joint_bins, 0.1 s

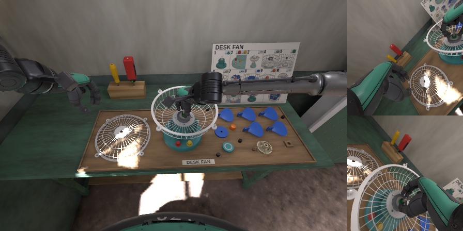R joints 90 40 -106 114 44 -56 70, 467 -35 999, 3 1 -100, 93 36 4, 25, tips 15 27 125, 24 66 125, 7 66 125, -10 40 65, -22 39 59. L joints 61 86 -62 133 64 -61 40, 410 254 1090, 0 0 -100, -98 22 0, 23, tips 15 -28 124, 24 -66 125, 7 -65 126, -10 -40 66, -21 -39 60. Torso joints 372. Base. Head 0 49. Camera 88 0 1426, 64 0 -77, 0 -100 0

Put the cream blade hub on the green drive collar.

131 129 131 130 134 125 125 68 128 127 128 128 130 128 128 130 128 128 128 128 128 128 128 128 128 128 128 128 128 128 60 128 128 128 128 128 128 128 128 128 128 128 128 128 128 128 128 128 128 128 128 128
